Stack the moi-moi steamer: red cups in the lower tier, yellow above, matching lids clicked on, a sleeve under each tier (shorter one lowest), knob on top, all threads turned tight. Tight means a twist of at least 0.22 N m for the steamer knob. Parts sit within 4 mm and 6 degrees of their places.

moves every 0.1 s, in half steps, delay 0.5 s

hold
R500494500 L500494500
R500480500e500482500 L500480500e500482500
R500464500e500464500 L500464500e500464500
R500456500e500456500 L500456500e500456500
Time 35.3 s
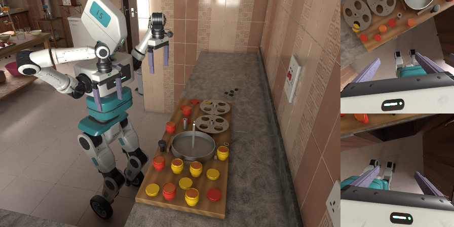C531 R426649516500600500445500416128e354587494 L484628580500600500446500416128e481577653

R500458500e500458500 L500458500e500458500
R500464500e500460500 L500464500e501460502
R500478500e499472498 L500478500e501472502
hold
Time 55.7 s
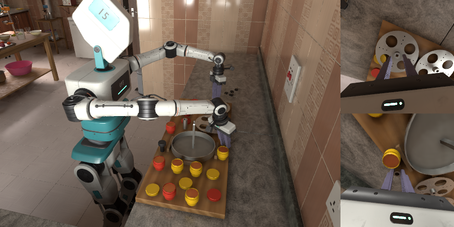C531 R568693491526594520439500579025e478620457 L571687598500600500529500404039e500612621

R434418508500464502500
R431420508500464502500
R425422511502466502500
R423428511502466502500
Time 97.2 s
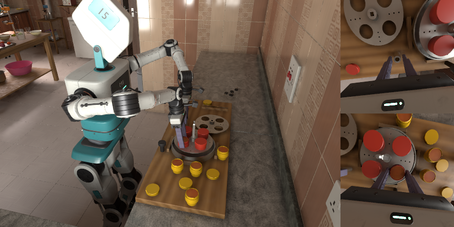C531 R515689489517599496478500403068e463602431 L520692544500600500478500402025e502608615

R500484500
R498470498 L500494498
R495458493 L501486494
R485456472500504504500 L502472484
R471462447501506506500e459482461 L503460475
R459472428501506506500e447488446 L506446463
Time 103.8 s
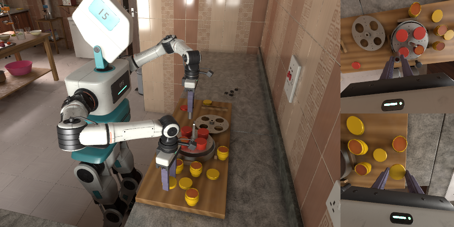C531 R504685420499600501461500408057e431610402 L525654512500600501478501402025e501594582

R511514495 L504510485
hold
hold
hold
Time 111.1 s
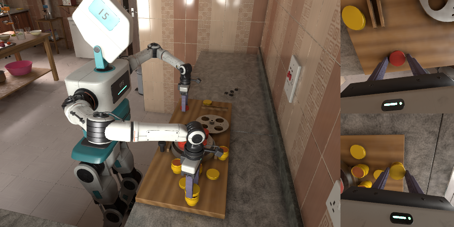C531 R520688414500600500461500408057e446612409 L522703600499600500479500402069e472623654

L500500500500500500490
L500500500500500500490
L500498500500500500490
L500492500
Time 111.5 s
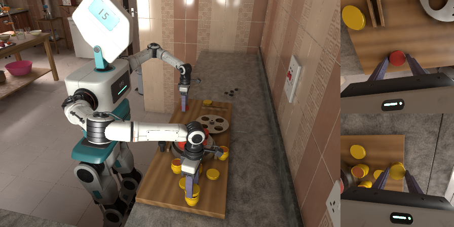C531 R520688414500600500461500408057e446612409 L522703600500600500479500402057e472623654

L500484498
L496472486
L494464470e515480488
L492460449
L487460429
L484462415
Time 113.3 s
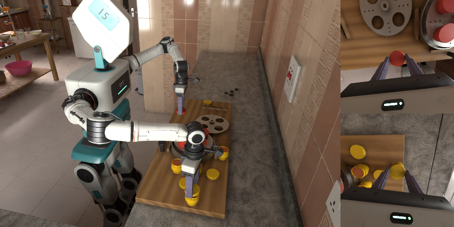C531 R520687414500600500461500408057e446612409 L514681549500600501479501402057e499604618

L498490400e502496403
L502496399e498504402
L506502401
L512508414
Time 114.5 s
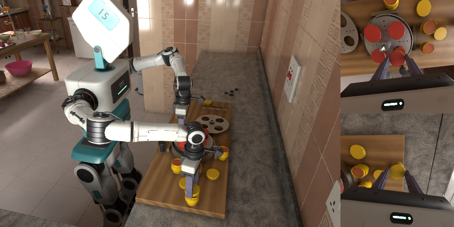C531 R520688414500600500461500408057e446612409 L515678490499600501479500402057e501606563

hold
L500510498
L498518498500500498500
L498520498
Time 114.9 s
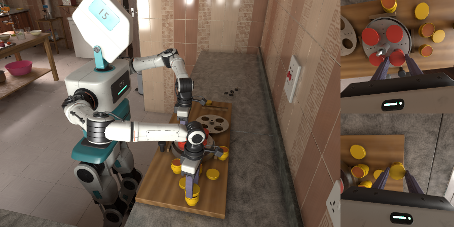C531 R520688414500600500461500408057e446612409 L516679489500600500479500402057e501606563

L500520500
L500522498504500498500
L500524498505500493500
L500526500505500495500
L502532500
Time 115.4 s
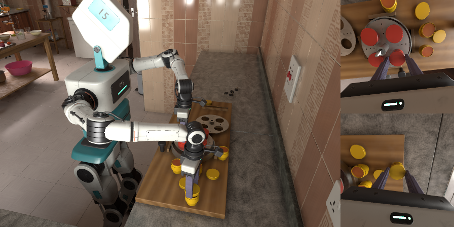C531 R520688414500600500461500408057e446612409 L515682489501600500479500402057e502608562

L500532500
hold
L500508500
L500494500
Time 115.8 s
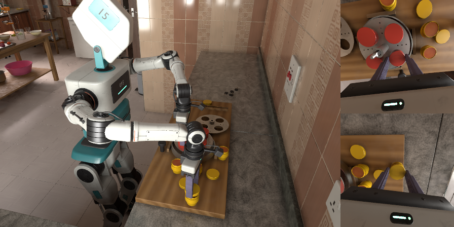C531 R520687414500600500461500408057e446612409 L515685489504600503479503402057e501609560

L500486500498500502500
L500482502496500502500
L500482502497500504500
L500482502497502506500
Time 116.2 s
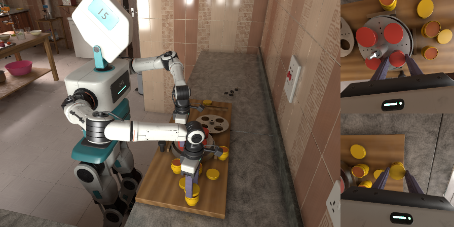C531 R520687414500600500461500408057e446612409 L515687489504600503478504402057e501609560

L500488500
hold
hold
hold
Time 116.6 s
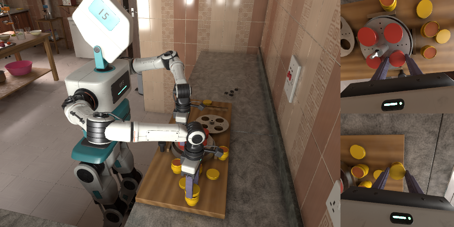C531 R520687414500600500461500408057e446612409 L515684489502600502478502402057e501608561

L498510500
L498520500498500502500
L500518500
L502510500498500500514
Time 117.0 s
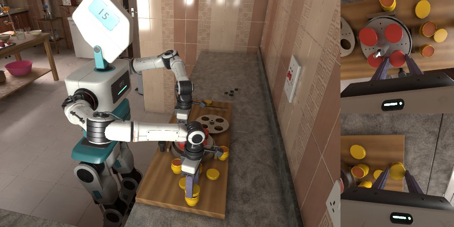C531 R520687414500600500461500408057e446612409 L515682489499600501478501403057e502608562

hold
hold
L500500500
L500500500
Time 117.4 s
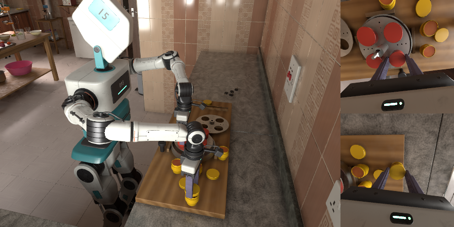C531 R520688414500600500461500408057e446612409 L515685489498600500477500403057e502610562

L500494500
L498484500
L493468505e494474503
L490458513e495468513
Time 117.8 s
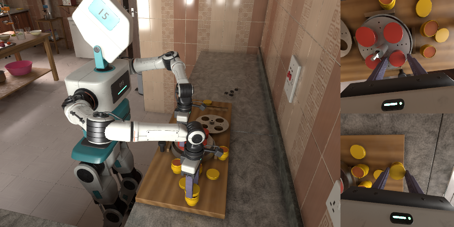C531 R520688414500600500461500408057e446612409 L515685489499600499477499403071e502610563

L497458541
L506466570
L525478588
L539490592502500500468
L549500593
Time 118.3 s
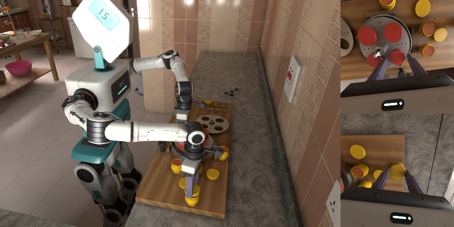C531 R520688414500600500461500408057e446612409 L514680490499600500478499403071e502606564

L555506590
L559510588e500508568
L563514585e497508561
L566516583
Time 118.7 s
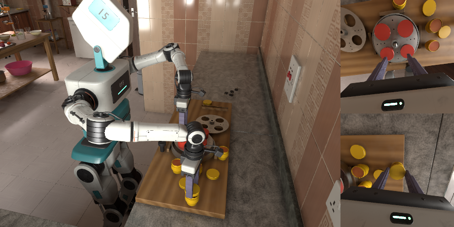C531 R520687414500600500461500408057e446612409 L517674505499600499477499403071e504602582

L568520578502498500500
L573524574
L574528566
L569532552
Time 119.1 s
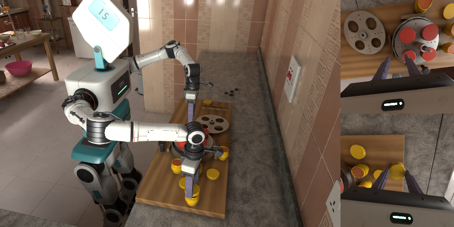C531 R520688414500600500461500408057e446612409 L530675525499600500477499403038e505604597

L561530535
L549524518
L533518506
L516510502
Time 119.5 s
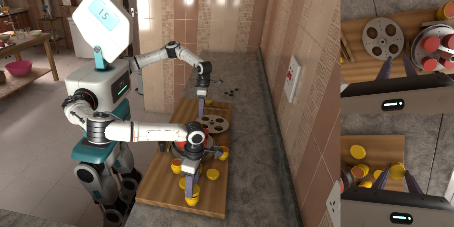C531 R520687414500600500461500408057e445612409 L546680542499600500478500402039e505610605

hold
L502500500500500498500
hold
L500502498
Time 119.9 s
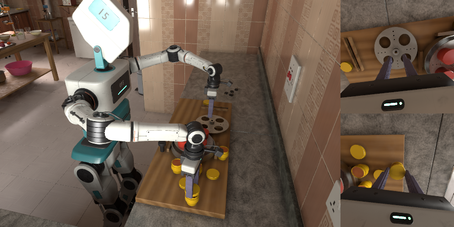C531 R520688414500600500461500408057e446612409 L558686549498600500478500402039e507614602

L500512498500500498500
L500526498
L500538498
L502542500
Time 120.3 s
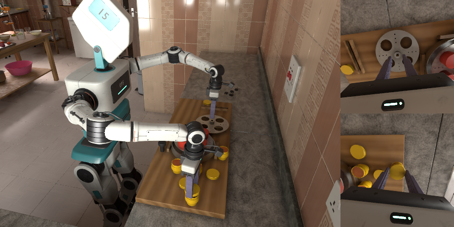C531 R520687414500600500461500408057e446612409 L559687549499600500478500402039e507615602

L502536500
L500526500e502506498
L500518500
L500508500
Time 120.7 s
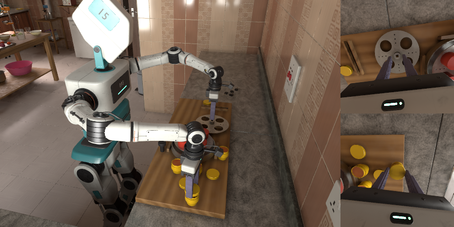C531 R520688414500600500461500408057e446612409 L559691549500600500478500402039e507617602

L500504500
hold
hold
L500500500500500500461
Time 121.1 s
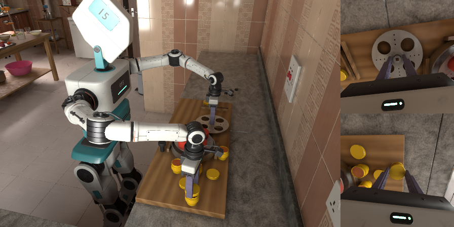C531 R520687414500600500461500408057e446612409 L559698549500600500478500402039e507619602

hold
hold
hold
hold
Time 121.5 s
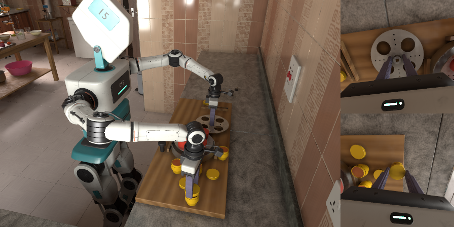C531 R520688414500600500461500408057e446612409 L559699549500600500478500402039e507619602

hold
L500498498
L500492498
L500480500
L500462500
L498446498
L495428493
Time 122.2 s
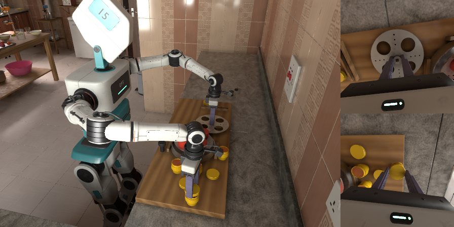C531 R520688414500600500461500408057e446612409 L559699549500600500478500402027e507619602

L490416485
L482410470
L473412457
L465418444
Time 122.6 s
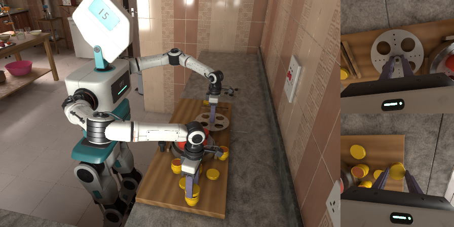C531 R520688414500600500461500408057e446612409 L559692548500600500478500402027e507616602

L460428436e491458457
L457438429e490462451
L454448423e490470447
L450458417
